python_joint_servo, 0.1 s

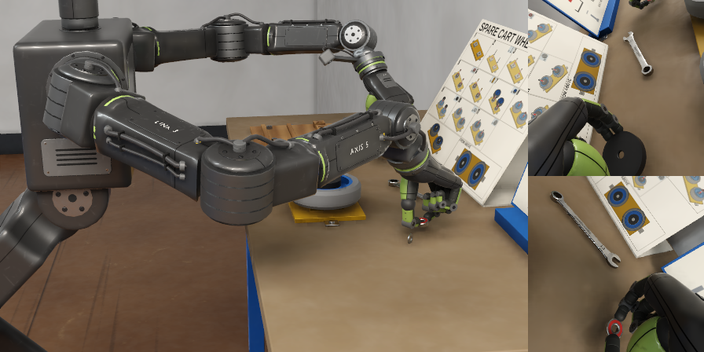R joints 74 50 -73 92 78 -57 3, 566 -197 1, 1 1 -100, 79 61 2, 8, tips 18 30 107, 18 62 108, 6 43 66, -10 41 58, -21 40 53. L joints 86 43 -82 73 106 -62 -35, 591 193 36, 0 0 -100, -50 87 0, 51, tips 15 -14 125, 24 -80 125, 6 -80 125, -10 -43 56, -22 -42 51. Torso joints 331. Base. Camera 200 -1458 508, 8 95 -31, 100 -9 -2
right.servo_j([1.287, 0.871, -1.275, 1.610, 1.357, -0.987, 0.055])
right.gripper.move(0.008)
right.move_thumb(0.018, 0.030, 0.107)
right.move_index(0.018, 0.062, 0.108)
right.move_middle(0.006, 0.043, 0.066)
right.move_ring(-0.010, 0.041, 0.058)
right.move_little(-0.021, 0.040, 0.053)
left.servo_j([1.495, 0.745, -1.435, 1.269, 1.847, -1.083, -0.607])
left.gripper.move(0.051)
left.move_thumb(0.015, -0.014, 0.125)
left.move_index(0.024, -0.080, 0.125)
left.move_middle(0.006, -0.080, 0.125)
left.move_ring(-0.010, -0.043, 0.056)
left.move_little(-0.022, -0.042, 0.051)
torso.move(0.331)
base.move(0.000, 0.000, 0.000)

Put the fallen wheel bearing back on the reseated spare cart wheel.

right.servo_j([1.291, 0.872, -1.272, 1.613, 1.359, -0.993, 0.058])
right.gripper.move(0.000)
right.move_thumb(0.018, 0.034, 0.104)
right.move_index(0.019, 0.056, 0.106)
right.move_middle(0.006, 0.043, 0.064)
right.move_little(-0.021, 0.041, 0.052)
left.gripper.move(0.037)
left.move_thumb(0.015, -0.026, 0.123)
left.move_index(0.023, -0.074, 0.125)
left.move_middle(0.006, -0.074, 0.124)
